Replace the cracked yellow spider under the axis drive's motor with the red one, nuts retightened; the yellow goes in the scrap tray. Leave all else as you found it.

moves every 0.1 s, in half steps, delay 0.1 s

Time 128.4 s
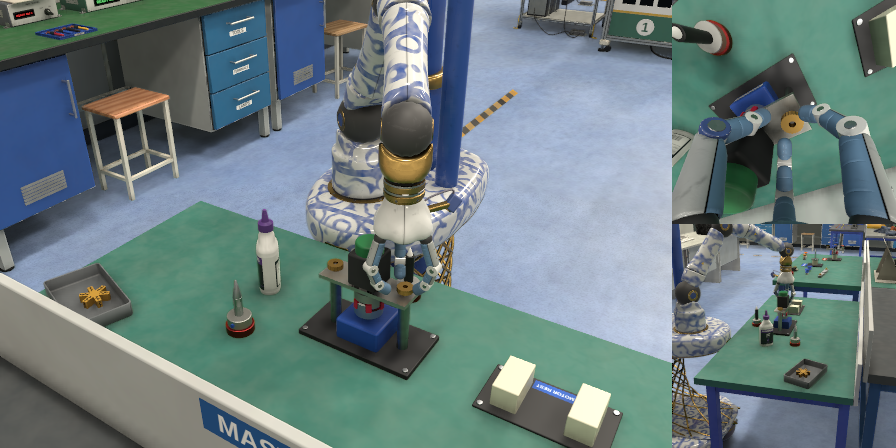C530 R521639453500600500495500400036t500475647i525512647m478512646e525551529

R534502482
R547500503
R533500527t500507498
R505500545
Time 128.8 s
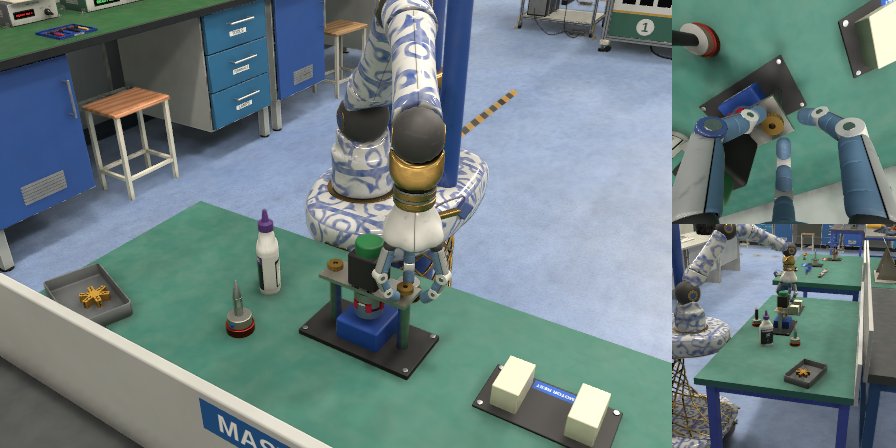C530 R528640451500600500495500400036t500473647i522513647m478512646e527552529

R477498538t500501500m500499500
R464500519m503494499
R464500493t500499500m505492498
R474500475m502497499
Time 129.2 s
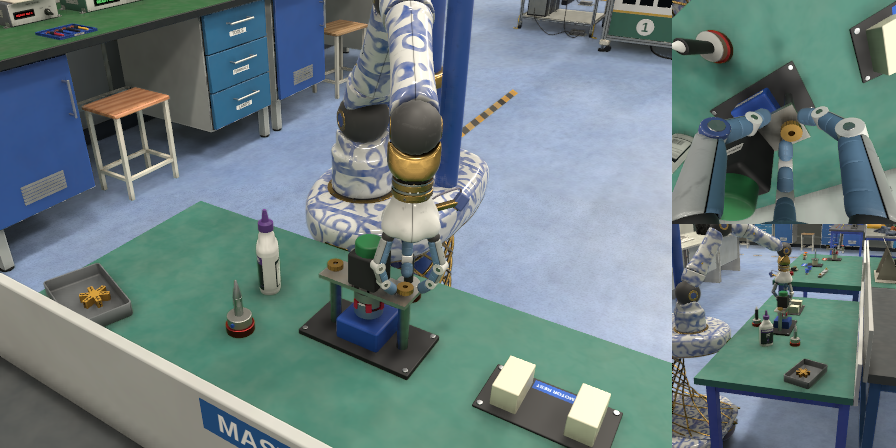C530 R523640457500600499495499400036t500475647i523513647m477515647e525549532

R493500462
R512502460i495501499m499500500
R533500480
R546500503t500504499
